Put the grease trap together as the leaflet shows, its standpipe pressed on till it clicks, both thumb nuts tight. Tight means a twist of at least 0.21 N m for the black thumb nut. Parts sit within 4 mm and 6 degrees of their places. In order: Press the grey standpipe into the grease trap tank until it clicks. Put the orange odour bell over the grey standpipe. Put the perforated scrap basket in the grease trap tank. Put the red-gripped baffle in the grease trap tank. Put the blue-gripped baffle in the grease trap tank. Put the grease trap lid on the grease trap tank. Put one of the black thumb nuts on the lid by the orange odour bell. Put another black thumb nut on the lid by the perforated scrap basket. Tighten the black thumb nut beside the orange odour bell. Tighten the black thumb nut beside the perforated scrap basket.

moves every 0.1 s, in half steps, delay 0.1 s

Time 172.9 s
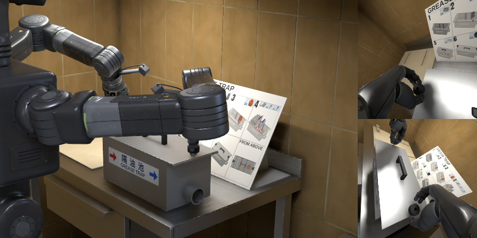C517 R510642631500600500508500600042t515518624i524575625m506576626r490540566l479539560e511591529 L456643695500600500492500400024t515473624i524434625m506433625r490457556l478458551e388580712

R497510499 L497510499
R497508499 L497510499
L497510499
L497498499
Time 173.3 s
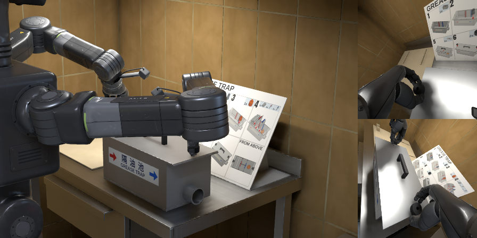C517 R510644631500600500508500600042t515518624i524575625m506576626r490540566l479539560e511591529 L456645695500600500492500400024t515473624i524434625m506433625r490457556l478458551e389581712

hold
hold
hold
hold
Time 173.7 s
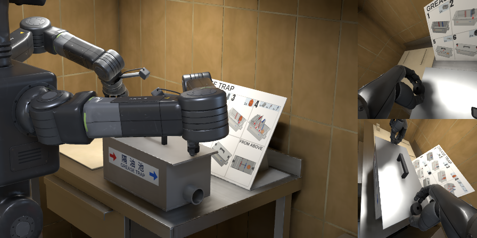C517 R510645631500600500508500600042t515518624i524575625m506576626r490540566l479539560e511591529 L456645695500600500492500400024t515473624i524434625m506433625r490457556l478458551e389581712

hold
Rm500498499
Rt500506500i500495500m500493499 Lt503479494i499510497m500510496r500500501
R499498498500502500500t500511500i500489500m500488499 Lt504474491i498513496m500513495
R501498497500504500500t500502500i500497500m500498500 Lt504473491i498514496
R501498497500508500500t500507498i499497499m500497499l500500499 L496498500500504500500r500499499
R501498497500534500500t501516495i499494498m500493497r500500497l500500497 L497498499500532500500m499513495
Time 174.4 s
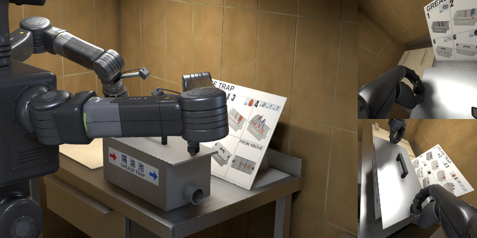C517 R510645631500600500510500600029t515524624i524568625m506569625r490540566l479539560e511591529 L456645695500600500491500400023t515472624i524434625m506434625r490457556l478458551e389581712

R499498498500562500500t502527492i499487497m500487496 L497498499500562500500
R497498502499582498500t502524493m500487496r500500497 L496498500500582500500t502476491i498512496m500512495e426506524
R497498502499594498500i498488497r500500497l501501498 L496498500500594500500t502477492
R498498501500600500500l501501498 L497500499499600498500e403514522
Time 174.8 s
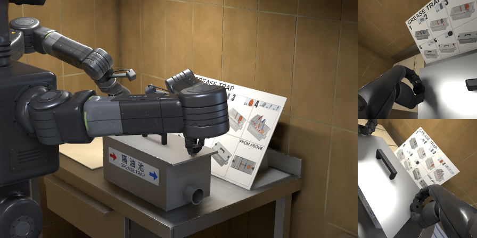C517 R510645631500600499558501581023t515528624i524567625m507567625r490540562l479539556e512589534 L456645695499600500443500418023t516472624i524434625m506434625r490457556l478458551e375583717

R498498501500600500500t503523492r500500497l501501498 L497500499499600498500
R498498501500600500500r500500497l500500498 L497498499499602498500e418508508
R500498500499596498500 L497500499500596500500
R500498500499588498500t504524492r500501497l500500498 L499500498499588498500
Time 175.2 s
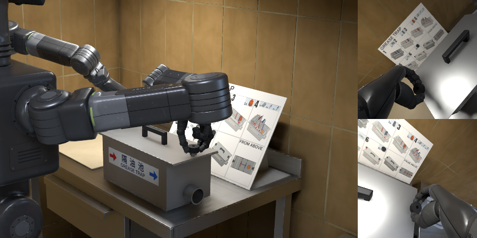C517 R510645631500600500596500526024t514528624i524566625m507567625r490540559l479540554e514587550 L456645695499600500404500473023t516472624i524434625m507434625r490457556l478458551e360585719

R499498498498582501500e497492584 L499498498499582498500
R499498498498580501500e490472576 L499498498499578498500
R499500498498578501500r499501499l500501499e483452572 L499498498500578500500
R499498498498578501500e476444571 L499498498500578500500t500476492e519552507
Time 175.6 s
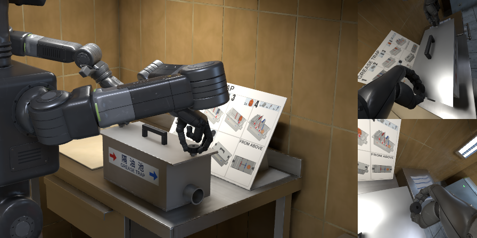C517 R510645631500600500596500471023t514528624i524566625m506567625r490541557l479540552e512582566 L456645695500600500404500528023t516472624i524434625m507434625r490457556l478458551e357588719

R498500497498586501500e468438571 L498498497500588500500e535572507
R501500497498600501500t505524492r500502499l500501499e461438573 L496500498498600501500
R501498497500588500500t502514496i499494498m499494497r500501500e467458560 L498498497498588501500t501487497i499507499m500507498
R500498496500550500500t500501500i500499500m500499500r500499500l500499500 L498498497500550500500t501499500i500501500m500501500
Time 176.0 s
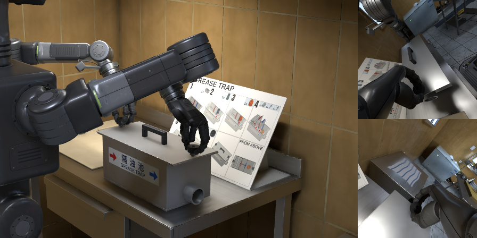C517 R510645631500600500561500421024t515528624i524566625m506567625r490542556l478542551e505571579 L456645695500600499438500579024t514472624i524434625m507433625r490457556l478458551e367599720

Rt500499500i500501500m500501500l500499501 Lt502501500i500499500m500499500
R498498497500500500500t500499500i500502500m501501500r500499500 L498500497t501501500i500498500
R498498497500478500500t501499500i500503500m500502500 L498500497500478500500t501502500i500498500m500499500
R499500498500438500500t500498500i500503500m500503500e502486473 L499500498500438500500t501502500i500497500m500498500
